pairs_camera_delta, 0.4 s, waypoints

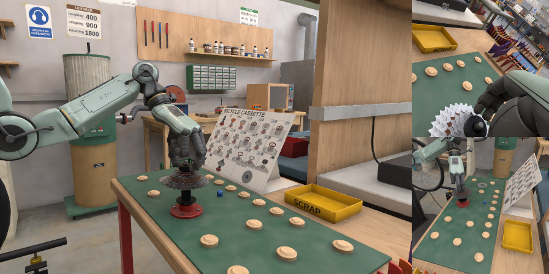R -57 71 720, 0 98 18, 81 10 -57, 47, tips 19 23 149, 31 89 150, 8 90 150, -13 49 80. Base. Camera 340, 0 -98 -18

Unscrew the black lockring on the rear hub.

position x=+0 y=-1 z=+2 rotation rx=-0.2 ry=+22.9 rz=+4.6 grip=-5 thumb thumb_x=+0 thumb_y=+4 thumb_z=+0 index index_x=+0 index_y=-3 index_z=+0 middle middle_x=+0 middle_y=-4 middle_z=+0 ring ring_x=+0 ring_y=+0 ring_z=-1 | base forward=+0 left=+0 turn_left=+0.0
